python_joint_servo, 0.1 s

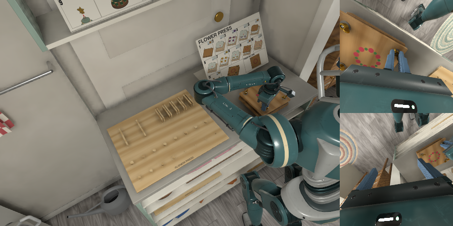R joints 156 51 -111 117 -41 101 -117, 286 -205 322, 0 0 -100, 0 100 0, 110. L joints 91 33 -89 125 -88 90 -51, 329 81 74, 0 -1 -100, -60 80 0, 12. Torso joints 345. Base. Camera -301 538 980, 62 0 -79, -15 -98 -12
right.servo_j([2.714, 0.895, -1.943, 2.046, -0.716, 1.766, -2.040])
right.gripper.move(0.110)
left.servo_j([1.595, 0.582, -1.553, 2.184, -1.532, 1.578, -0.895])
left.gripper.move(0.012)
torso.move(0.345)
base.move(0.000, 0.000, 0.000)

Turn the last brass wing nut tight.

right.servo_j([2.712, 0.893, -1.943, 2.044, -0.717, 1.765, -2.041])
left.servo_j([1.590, 0.583, -1.555, 2.183, -1.537, 1.578, -0.943])
left.gripper.move(0.007)
